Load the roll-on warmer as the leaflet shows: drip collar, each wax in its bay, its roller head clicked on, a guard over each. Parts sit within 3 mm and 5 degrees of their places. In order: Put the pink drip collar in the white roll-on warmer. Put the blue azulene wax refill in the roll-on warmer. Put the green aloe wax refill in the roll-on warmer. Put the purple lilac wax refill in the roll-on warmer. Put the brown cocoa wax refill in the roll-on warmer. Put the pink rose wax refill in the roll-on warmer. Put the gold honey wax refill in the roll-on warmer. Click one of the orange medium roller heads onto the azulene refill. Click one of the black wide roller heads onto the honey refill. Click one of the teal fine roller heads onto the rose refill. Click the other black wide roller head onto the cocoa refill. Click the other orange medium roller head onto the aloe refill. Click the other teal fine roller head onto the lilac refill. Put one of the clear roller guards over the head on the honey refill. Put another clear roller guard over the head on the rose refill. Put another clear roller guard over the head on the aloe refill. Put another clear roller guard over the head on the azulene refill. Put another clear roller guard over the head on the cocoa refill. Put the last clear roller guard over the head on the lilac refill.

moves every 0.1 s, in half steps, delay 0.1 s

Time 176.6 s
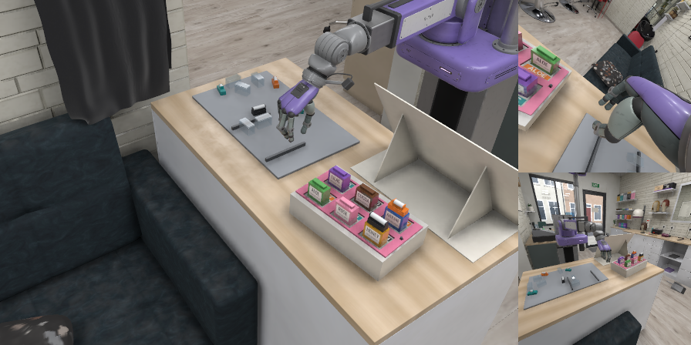C541 R526709543501600500418500443031t515524622i524571623m506571623r491531578l481532570e564660581

R445514604500508500500
R443514604502508502500
R445514604502508502500
R445516602502508500500
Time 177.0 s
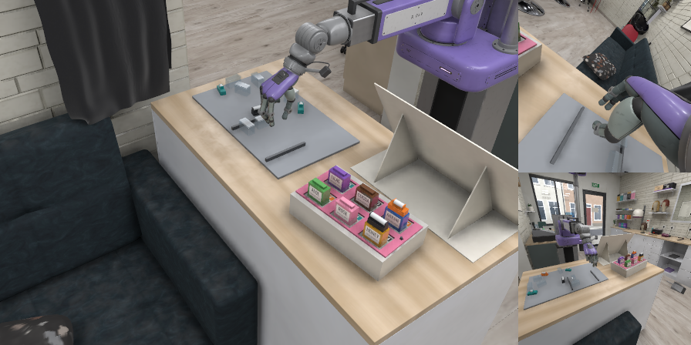C541 R514713564500600500415500448031t515524622i524571623m506571623r491531578l481532570e556663597

R445516604500510500500
R445514604500510500500
R445514604500508502500
R445514602502508502500
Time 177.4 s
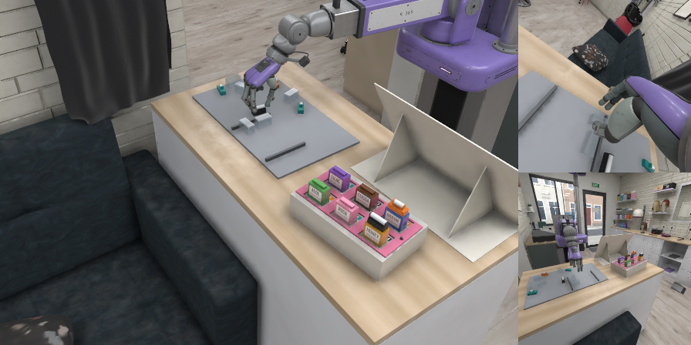C541 R503716585501600499412501453031t515524622i524571623m506571623r491531578l481532570e547666613

R443514604502508502500
R445514604502508500500
R445516604500508500500
R445516604500508500500
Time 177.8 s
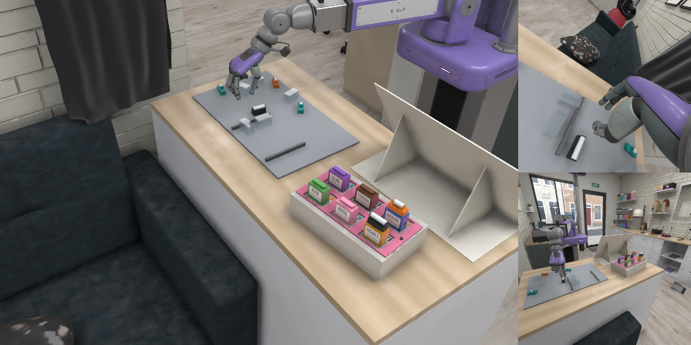C541 R491719606501600500409500458031t515524622i524571623m506571623r491531578l481532570e537668629

R445514602502508502500
R447514602502508502500
R449516598500508500500
R454520587500508500500
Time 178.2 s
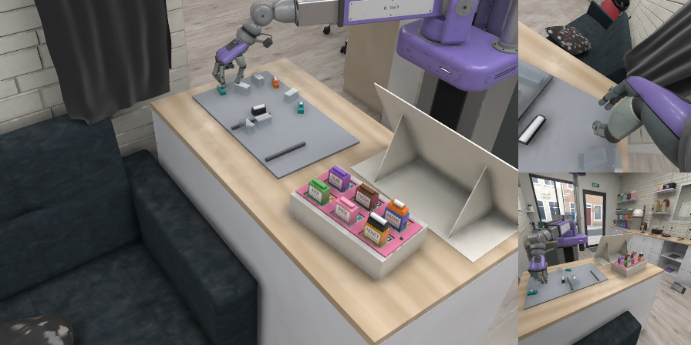C541 R481722625500600500407500463031t515524622i524571623m506571623r491531578l481532570e530671641

R468528560
R484532531502504502500
R495522510
hold
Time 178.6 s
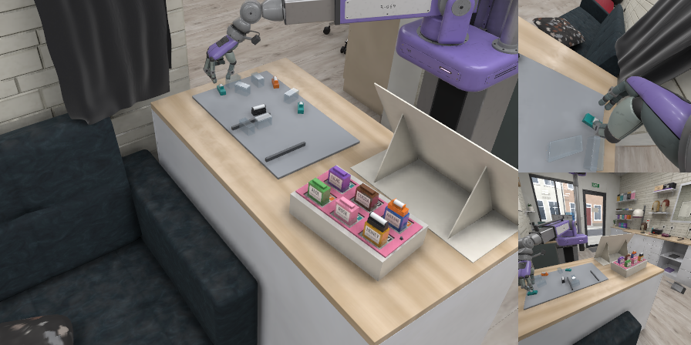C541 R473729638500600500406500466031t515524622i524571623m506571623r491531578l481532570e523676651

hold
R502498500
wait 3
R504500498
hold
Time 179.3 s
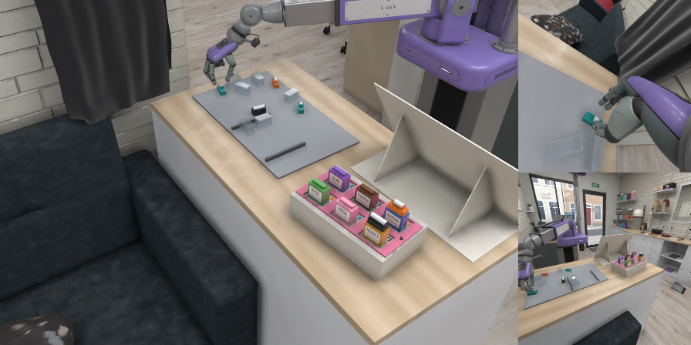C541 R473729638500600500406500467031t515524622i524571623m506571623r491531578l481532570e524676651

R502498498
hold
hold
hold
R502518502
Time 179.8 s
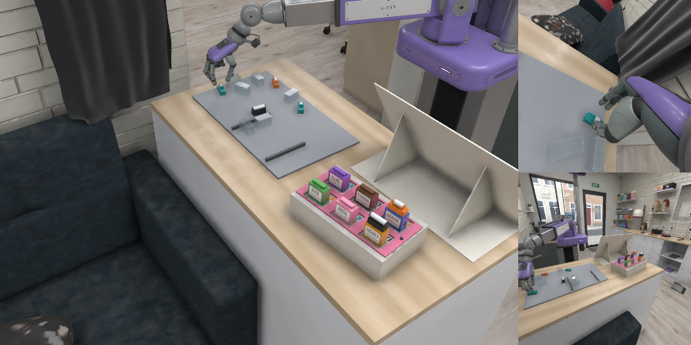C541 R474729638500600500406500467031t515524622i524571623m506571623r491531578l481532570e524676651

R504536504
R504544504
R504540502
R502524500
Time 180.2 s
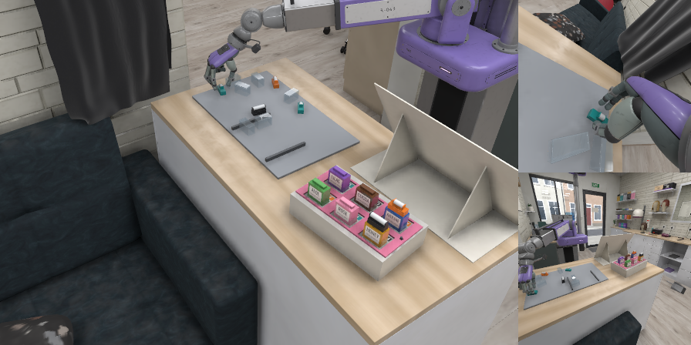C541 R474735638500600500406500467031t515524622i524571623m506571623r491531578l481532570e524682651

R502510500
hold
Rt500501500i500498500m500498500
Rt500504500i500495500m500495500
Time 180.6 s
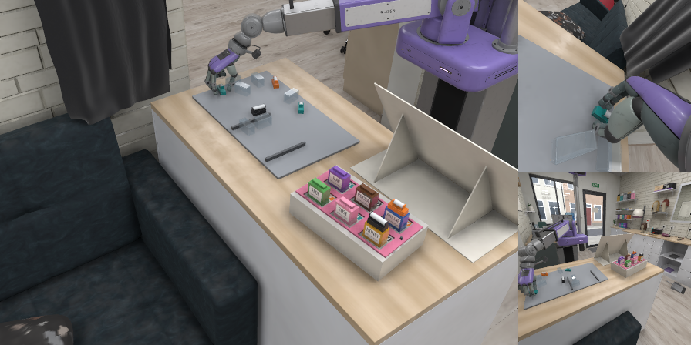C541 R474739638500600500406500467031t515524622i524570623m506570623r491531578l481532570e524684651

Ri500495500m500495500
Rt500504500i500495500m500495500
Rt500503500i500495499m500495500
Rt500503500i500494499m500495500
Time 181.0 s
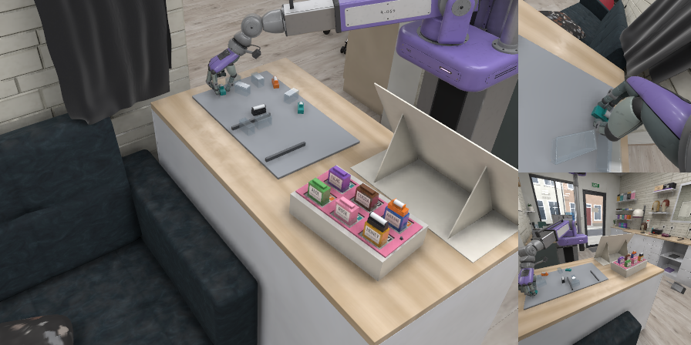C541 R474739638500600500406500467019t515529622i524563623m506563623r491531578l481532570e524684651

Rt500504500m500495500
Rt500499500i500498500m500495500
Rt500504499i499501500m500498499l501500500
Rt501510497i499499500m500497498r500499496l502499497
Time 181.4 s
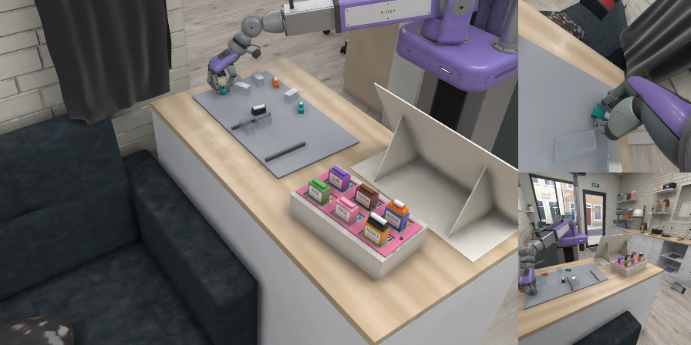C541 R474739638500600500406500467017t515528622i524561623m506560624r491531578l481532570e524684651

Rt501515495i499496499m500495497l502499496
Rt501512496r501499496
Rt500512497i499493499m499492497r501499496l502500496
Rr500499496l502500496
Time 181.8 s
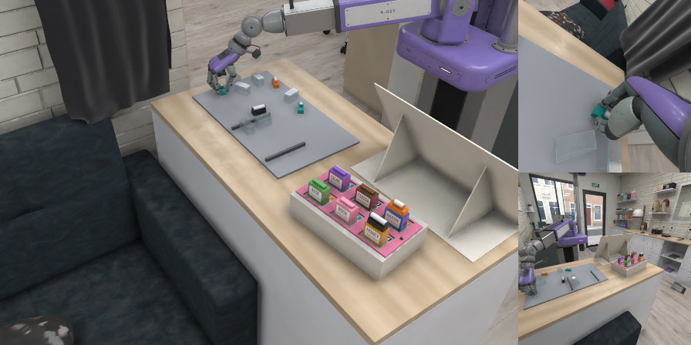C541 R474739638500600500406500467014t516532621i523562623m507561623r492530574l483531566e524684651

Rr500499496l501499496
Rt501513496r500499496l501499496
R502490498
R504472494i500495499m500493497r500499496l500500497
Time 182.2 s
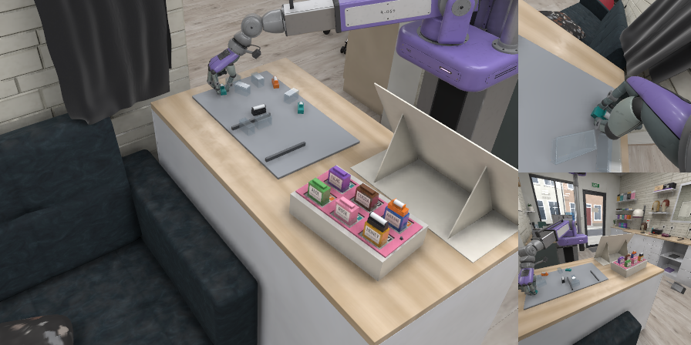C541 R474739638500600500406500467014t515531622i523560622m506560623r492529570l484530561e524684651

R516460473500498500500
R532462442500496500500r500500496l500501498
R544468415500494500500
R551476400500494500500
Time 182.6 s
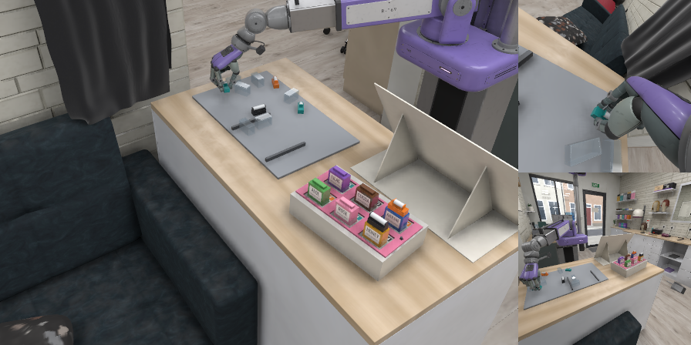C541 R478732630500600500406500465014t515531622i524560622m506560623r492528566l483531557e527679647

R553480398500492500500r500500497
R555478396498492500500
R555478396498492500500
R555478396500492498500
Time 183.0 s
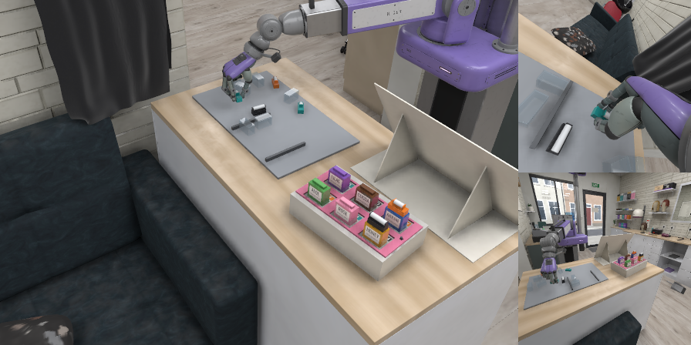C541 R489727609500600500408500460014t515531622i524560622m506560623r492529564l483531557e536675631

R553480398500492498500
R553480398498492500500
R553480398498492500500
R553478398498492500500
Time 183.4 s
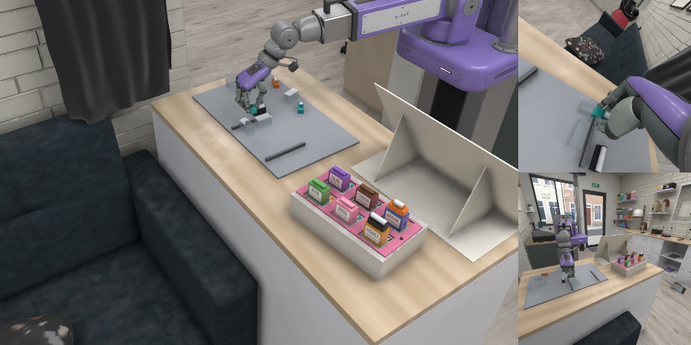C541 R500723587500600500411500455014t515531622i524560622m506560623r492528564l483531557e546672614

R553478398498492500500
R555480398498492500500
R555480398500492498500
R553478398500492498500
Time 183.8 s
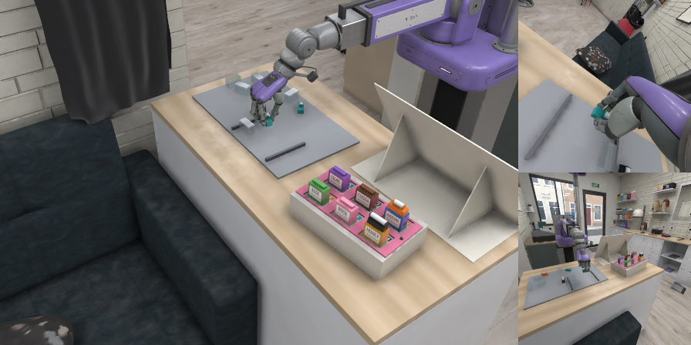C541 R513719563500600501413500450014t515531622i524560622m506560623r492528564l483531557e556668594

R553478398498492500500
R553480398498490500500
R553480400498490498500
R553478400498492498500
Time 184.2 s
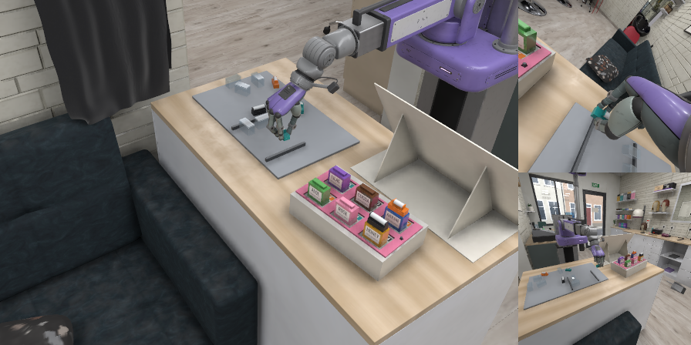C541 R524715542500600501417500445014t515531622i524560622m506560623r492528564l483531557e564664577

R553478398498492500500
R553480400500492500500
R553480400500492500500
R551478400498492500500
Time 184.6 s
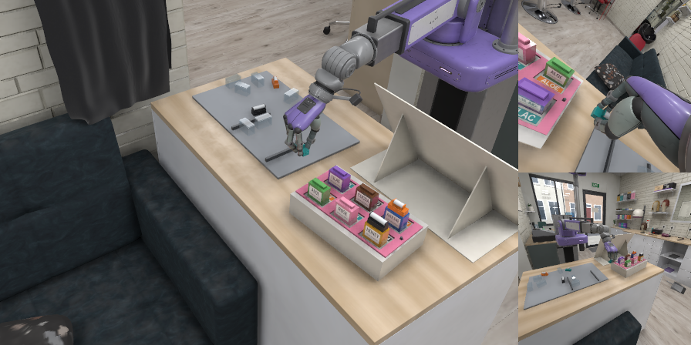C541 R535711521500600501420500440014t515531622i524560622m506560623r492528564l483531557e571661559

R553478398498492500500
R553478400498492498500
R553478398498492498500
R553478400498492500500
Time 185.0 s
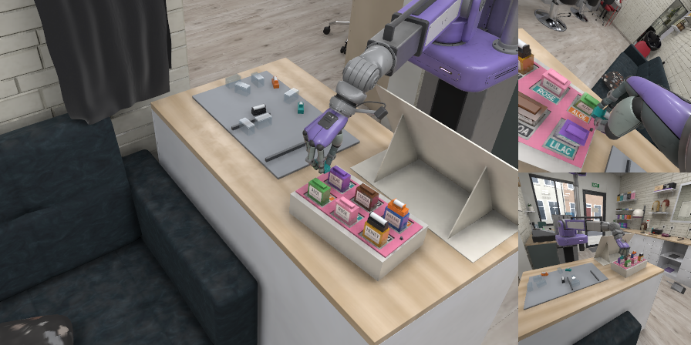C541 R546707499500600500423500436014t515531622i524560622m506560623r492528564l483531557e578657541

R551482404498492500500
R550486406498492500500
R539502427
R523520456
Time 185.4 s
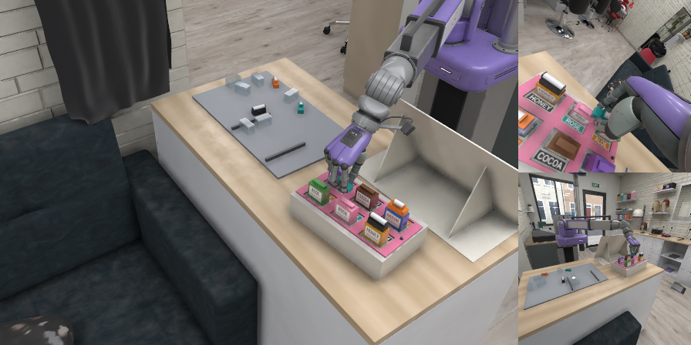C541 R554705482500600500426500432014t515531622i524560622m506560623r492528564l483531557e583656528

R509526485500498498500
R502514498
hold
R500498504498500500500
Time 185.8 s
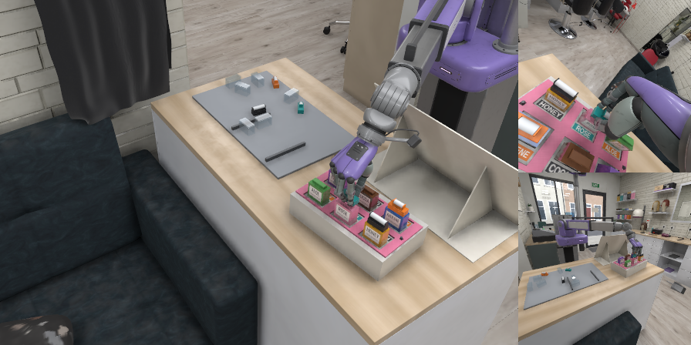C541 R556709478500600501427501432014t515531622i524560622m506560623r492528564l483531557e585659522

hold
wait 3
R500496504
R498496506
hold
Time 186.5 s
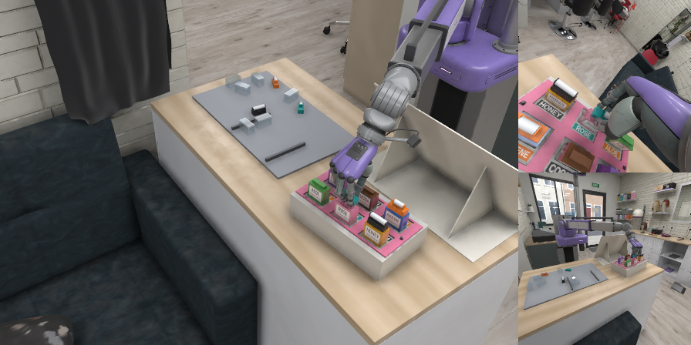C541 R557709478500600500427500432014t515531622i524560622m506560623r492528564l483531557e585659523

hold
Rt501514495m500494498
hold
R500498502
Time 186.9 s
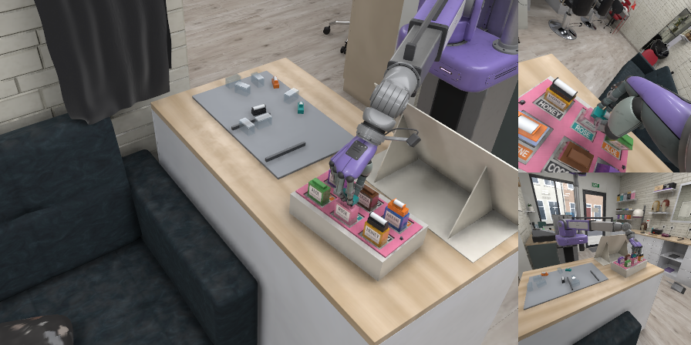C541 R556709478500600500427500432014t515531622i524560622m506560623r492528564l483531557e585659523

R500500500
R500504500500500502500
R500506500
R500508502
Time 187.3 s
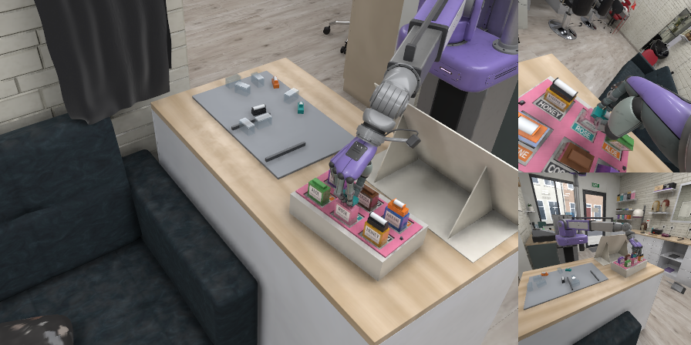C541 R556710478500600500427500432014t515531622i524560622m507561623r492528564l483531557e585660522

R500506502
R500506502
Ri499495499m499492497
hold
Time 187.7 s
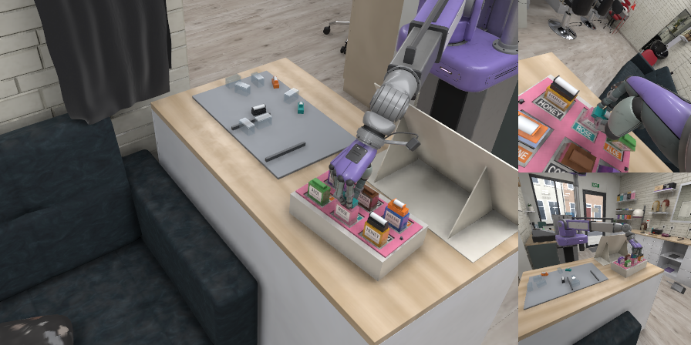C541 R556711478499600500427500432014t515531622i524561622m507561623r492528564l483531557e585661522

hold
R500504504t504525490i498489497m499487494r499501500l501500502
R500506504t506538478i497480493m499479488
R498510502t507543472i496476491m499476486r500501499
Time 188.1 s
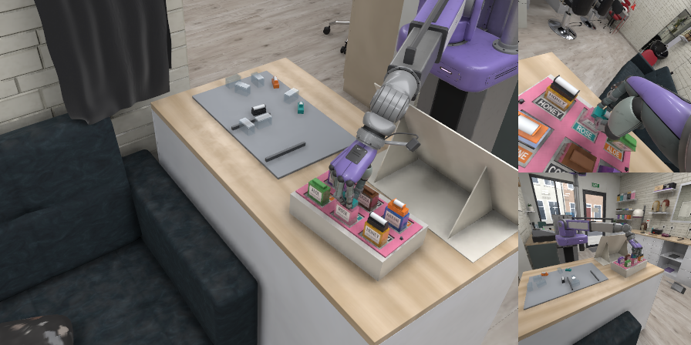C541 R556711478499600500427499432013t516532621i524560622m505560623r492529565l483531557e585661522

R498516502t507544472i495475490m499474486r500500498
R500522502l501500500
R500526504
R500530502
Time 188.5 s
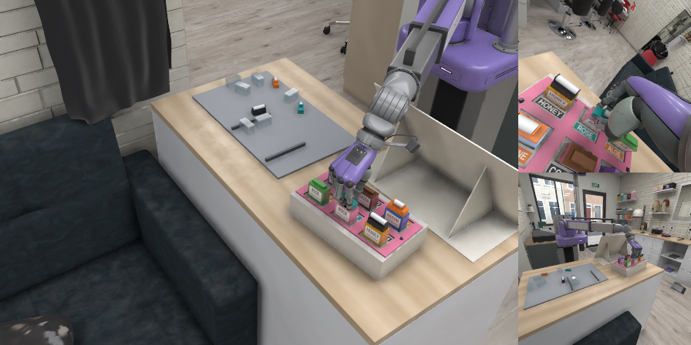C541 R556712478499600500427499432012t516533621i525560622m506560623r492529565l483531557e585663522

R500530502
R500530502
R498528502
R498516500
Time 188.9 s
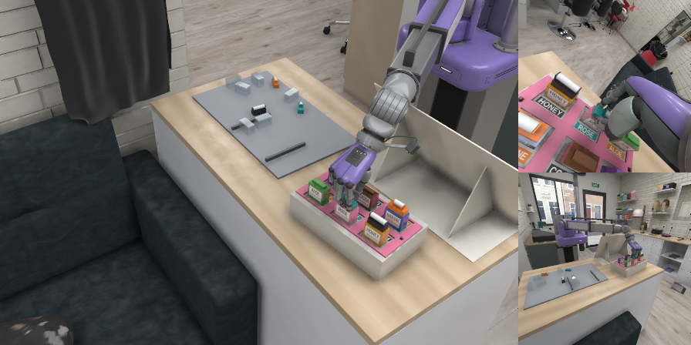C541 R556713478499600499427498432012t516533621i525560622m506560623r492529565l483531557e585664522

R500502500
R500492502
R500486502
R500482504
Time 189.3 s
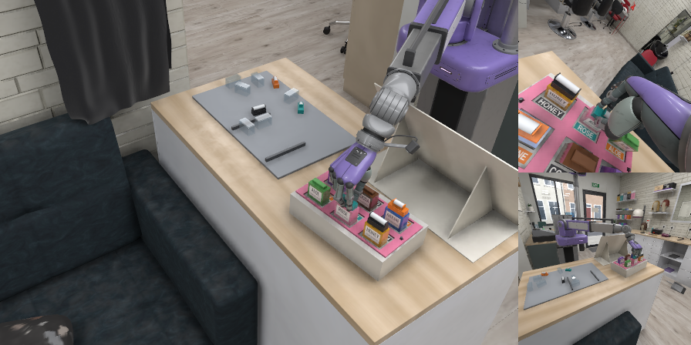C541 R556713478499600500427499432012t516532621i525560622m506560623r492529565l483531557e585663522

R500482504
hold
R500492502
hold
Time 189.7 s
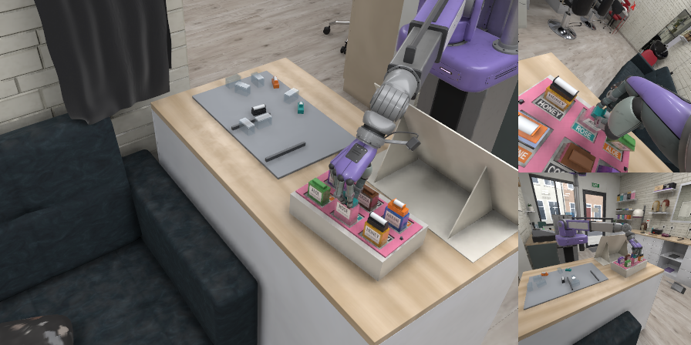C541 R556710478499600500427499432012t516532621i525560622m506560624r492529565l483531557e585660522

hold
hold
R500504504
R500512504
R500514502
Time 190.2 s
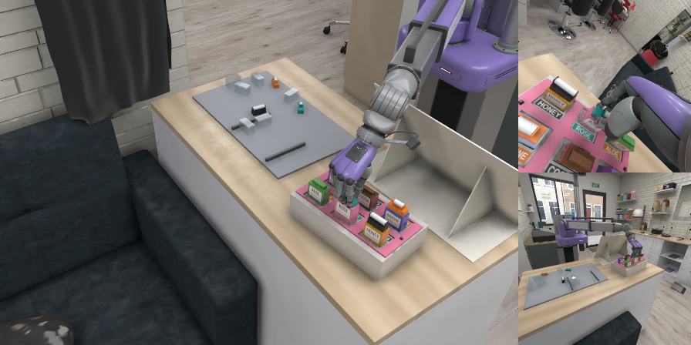C541 R556710478499600500427499432012t516532621i525560622m506560624r492529565l483531557e585661522

R500508502t504535482i495482494m499480489
R500504504t501513495i498494498m500493497r500500499l500499500
Rt500499500i501500500m501500500r500500501l499500500
Ri501501500m501501500r500500501l500501500
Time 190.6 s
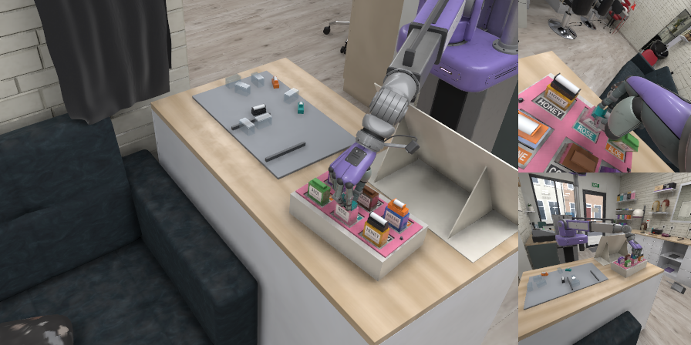C541 R556713478499600500427499432014t516531622i523560622m505560623r492529565l483531557e585663522

R500500502i501501500m500501500r499500500l501501500
Rt500501499i501501500m500501500r500500499l501500500
Rt500498500i501503501m500503500
Rt500495499i500507500m500507499r500500503l500499504
Rt499493500i499509500m500509499r500499505l500499506
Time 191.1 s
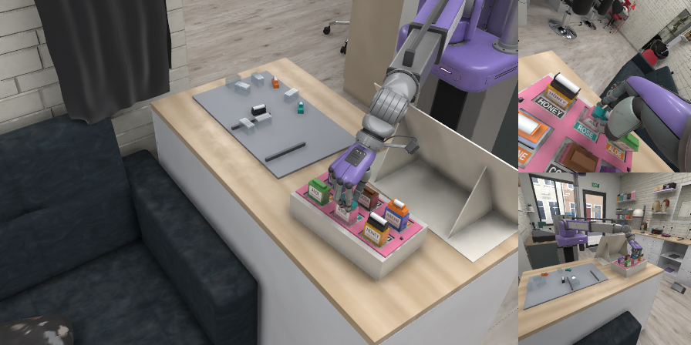C541 R556713478499600500427500432020t516528622i525564623m506563624r492529565l483531557e585663522

Rt499496501i499506500r499502509l500500506
Rt499499501l500500506
Ri499500499r499502505l499502508
R500494504r500501504l499502507
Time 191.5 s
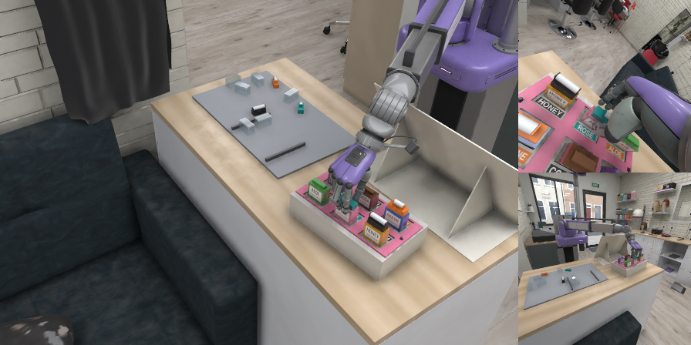C541 R556713478499600500427500432032t515524622i524571623m506571623r492530574l483531565e585663522

R500478504l500502504
R497460510500498500500t500503500i500498500m500499500l500501502
R488444533500492500500t500502499i500501500
R478440562500484500500t501514496i499495499m500494498r500500498l501500500
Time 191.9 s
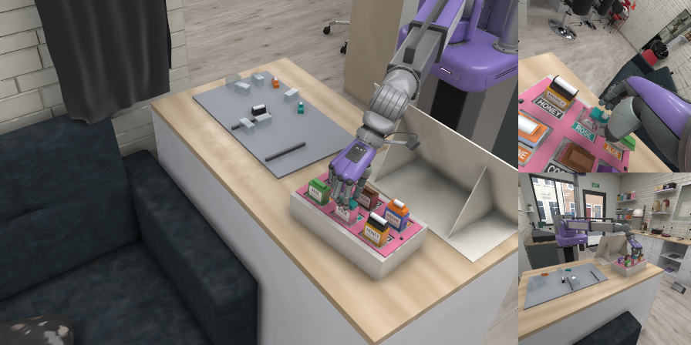C541 R556709478499600500427500431031t515525622i524570623m506571623r492531578l482532570e585660523

R468462588500476500500t500501500i500499500m500499500r499500500l500500501
R461492603500472500500t500501500m500499500l500500501
R458512611500470500500t501512496i500493499m500493498r500499497l501499499
R458516611500468498500t500498501i500501501m500500501r501500500l501500501
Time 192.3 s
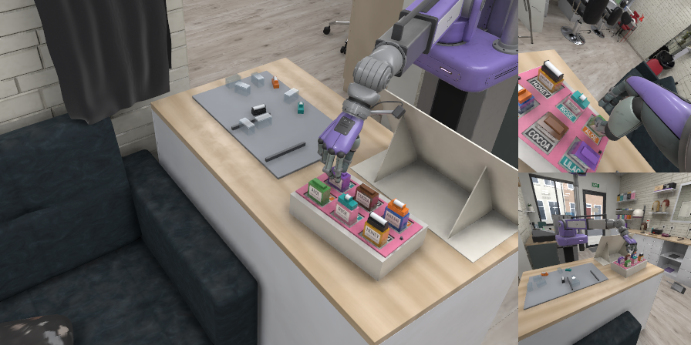C541 R550702494499600500438499421023t515530621i523568623m506568622r491531578l482532570e578654539

R458518611500468500500t500499500i500501500m500500501
R458518609500470500500t499491502m500503501r500501501
R458516611502470500500t500495501
R458516611502468500500m500501500
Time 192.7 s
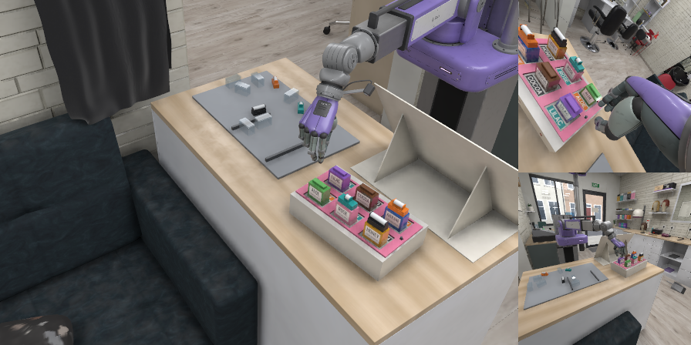C541 R541706516499600499457499410021t515531621i523567623m506567623r492531578l482532570e567657562

R458518611500468500500
R458518611500470500500
R458518611502470500500
R458516609502470500500
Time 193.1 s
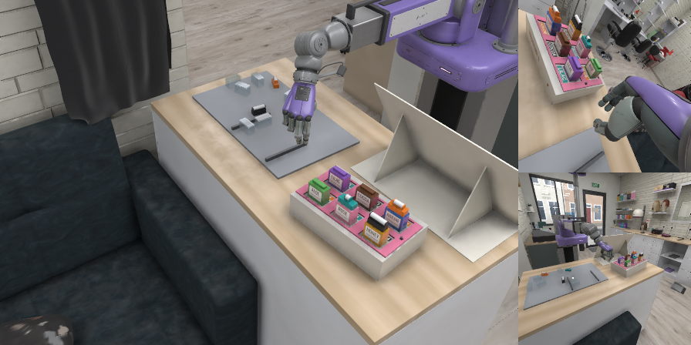C541 R531710541500600499481499402024t515528622i523567623m506567623r492532579l482532571e552661587

R458516609502468500500
R458518609502468500500
R458518609502468500500
R458518609502470500500
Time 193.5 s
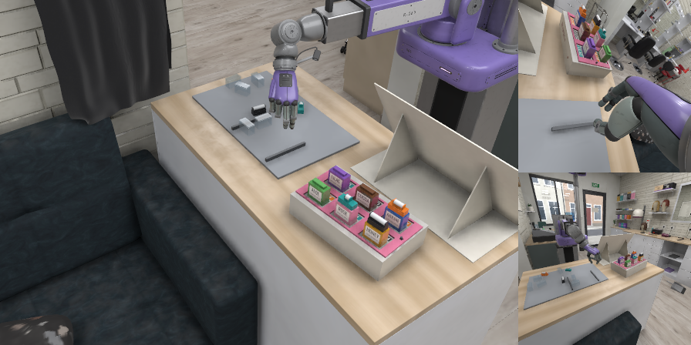C541 R524714561500600499500499400024t515528622i523567623m506567623r492532579l482532571e543664600

R458518609502470500500
R456518611502470500500
R458518609502468500500
R458518609502468500500
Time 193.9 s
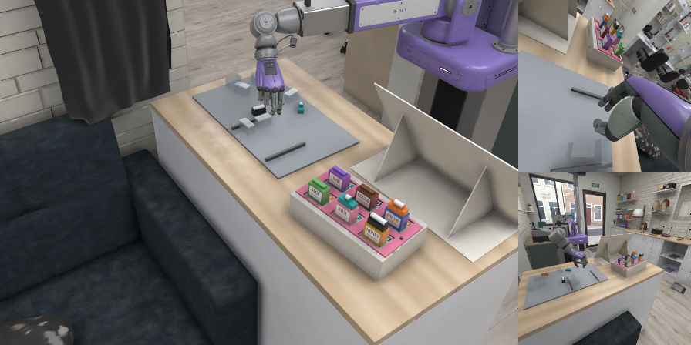C541 R514718586499600499524499403024t515528622i523567623m506567623r492532579l482532571e526668621

R459518605502470500500
R463520595504474500500
R473526568504480500500
R487530537
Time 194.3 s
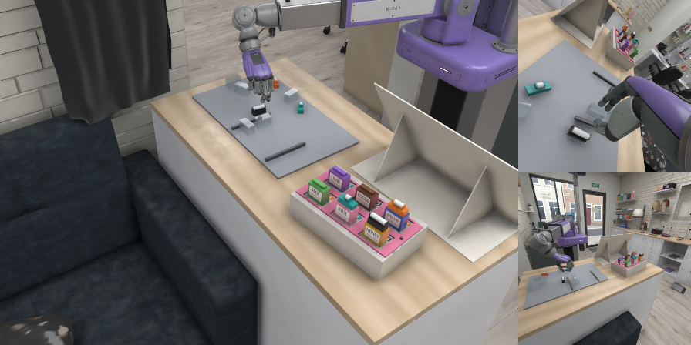C541 R506722604499600499542499409024t515528622i523567623m506567623r492532579l482532571e517670632

R497520514502496500500
hold
hold
hold
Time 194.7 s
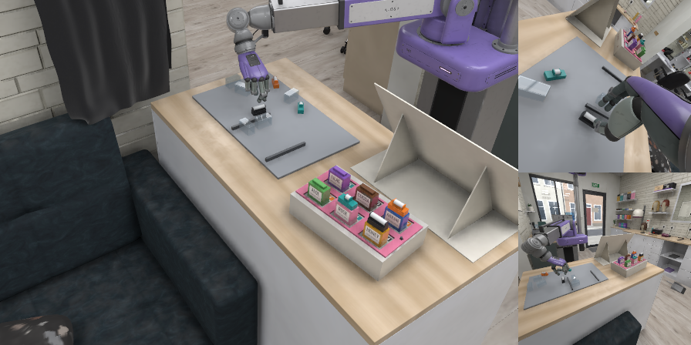C541 R505726609500600500546500411024t515528622i523567623m506567623r492532579l482532571e513674636

hold
R500500500
R502500498
hold
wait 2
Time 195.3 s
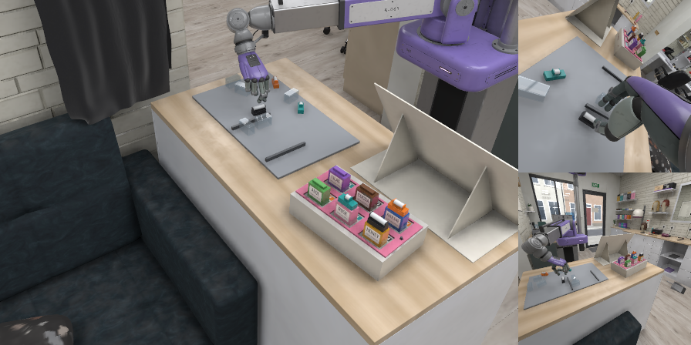C541 R505726609500600500546500411024t515528622i523567623m506567623r492532579l482532571e514674635

R500508502
R500520502
R500532502
R502538500
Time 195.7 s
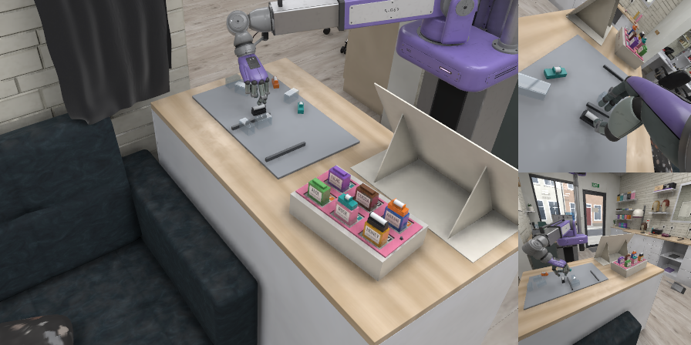C541 R505729609500600500546500411024t515528622i523567623m506567623r492532579l482532571e513676635

R502534500
R502526500
R500514502
hold
